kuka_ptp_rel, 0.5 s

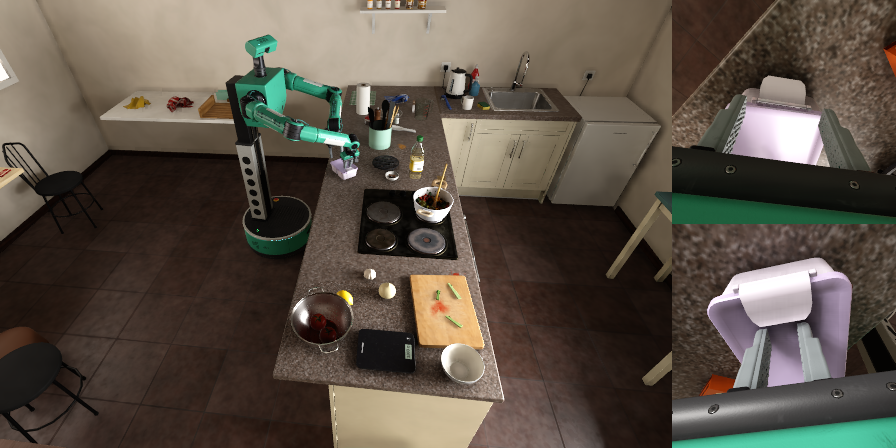R joints 89 34 -112 72 -65 70 77, 661 -222 74, -21 23 -95, -73 -68 -1, 26. L joints 76 2 -92 81 74 -81 33, 566 -127 90, 6 -6 -100, 72 69 0, 68. Torso joints 769. Base. Camera 1097 -2166 1305, -20 73 -65, 97 24 -3

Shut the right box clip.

R: PTP_REL {A1 -0.30, A2 -0.28, A3 0.03, A4 -0.69, A5 0.12, A6 0.05, A7 -0.40}
L: PTP_REL {A1 0.20, A2 -0.09, A3 -0.26, A4 -0.30, A5 0.57, A6 -0.46, A7 -0.20}
